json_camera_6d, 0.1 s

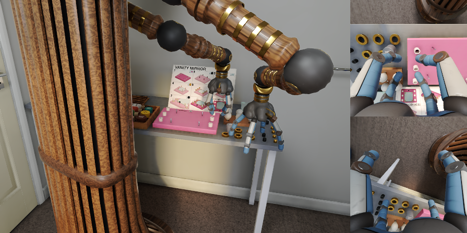R 348 98 1177, -2 92 40, -84 -23 50, 195, tips 0 -110 179, 109 0 179, 0 109 179, -109 0 179. L 227 -34 1425, -3 91 41, -85 20 -49, 59, tips 0 39 179, 39 0 179, 0 -39 179, -39 0 179. Base. Camera 653, 2 -92 -40
{"right": {"position": [0.348, 0.098, 1.177], "rotation": [-0.549, 0.326, -0.770, -0.836, -0.233, 0.497], "gripper": 0.195, "thumb": [0.000, -0.110, 0.179], "index": [0.109, 0.000, 0.179], "middle": [0.000, 0.109, 0.179], "ring": [-0.109, 0.000, 0.179]}, "left": {"position": [0.227, -0.034, 1.425], "rotation": [0.527, 0.363, -0.768, -0.850, 0.198, -0.489], "gripper": 0.059, "thumb": [0.000, 0.039, 0.179], "index": [0.039, 0.000, 0.179], "middle": [0.000, -0.039, 0.179], "ring": [-0.039, 0.000, 0.179]}, "base": [0.000, 0.000, 0.000]}

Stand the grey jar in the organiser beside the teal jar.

{"right": {"position": [0.348, 0.099, 1.177], "rotation": [-0.549, 0.326, -0.770, -0.836, -0.234, 0.497], "gripper": 0.195, "thumb": [0.000, -0.110, 0.179], "index": [0.109, 0.000, 0.179], "middle": [0.000, 0.109, 0.179], "ring": [-0.109, 0.000, 0.179]}, "left": {"position": [0.269, -0.018, 1.403], "rotation": [0.528, 0.349, -0.774, -0.849, 0.204, -0.487], "gripper": 0.059, "thumb": [0.000, 0.039, 0.179], "index": [0.039, 0.000, 0.179], "middle": [0.000, -0.038, 0.179], "ring": [-0.040, 0.000, 0.179]}, "base": [0.000, 0.000, 0.000]}
